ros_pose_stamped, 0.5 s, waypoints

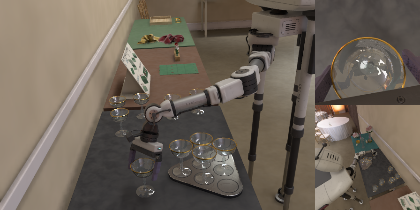R 928 259 101, 33 20 -92, 50 -87 -1, 110. Base. Camera 1163 1199 826, -28 -86 -43, -94 34 -6
pose: {position: {x: 0.9276, y: 0.2587, z: 0.1011}, orientation: {x: -0.948, y: -0.254, z: -0.187, w: 0.055}}
gripper: {position: 0.1100}
base: {forward: 0.0000, left: 0.0000, turn_left: 0.000}

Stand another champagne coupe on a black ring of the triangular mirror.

pose: {position: {x: 0.9276, y: 0.2587, z: 0.1012}, orientation: {x: -0.948, y: -0.254, z: -0.187, w: 0.055}}
gripper: {position: 0.0850}
base: {forward: 0.0000, left: 0.0003, turn_left: 0.000}
